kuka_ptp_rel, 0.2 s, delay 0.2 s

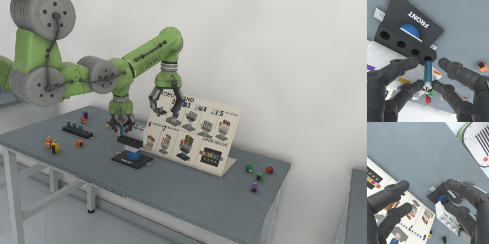R joints 11 -9 88 34 120 148 -31, 517 -285 1050, 0 0 -100, -76 65 0, 48, tips 19 -32 146, 18 32 147, -18 32 147, -18 -32 146. L joints -41 14 30 60 19 -120 26, 529 -66 922, 31 22 -92, -61 79 -1, 26, tips 18 21 147, 18 -21 147, -18 -12 148, -18 12 148. Torso joints 793. Base. Camera -448 -895 1442, 82 45 -35, 51 -86 9

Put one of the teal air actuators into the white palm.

R: GRIP(47.6)
L: PTP_REL {A1 0.08, A2 0.00, A3 -0.44, A4 -0.06, A5 -0.58, A6 1.10, A7 -0.41}
L: GRIP(26.5)
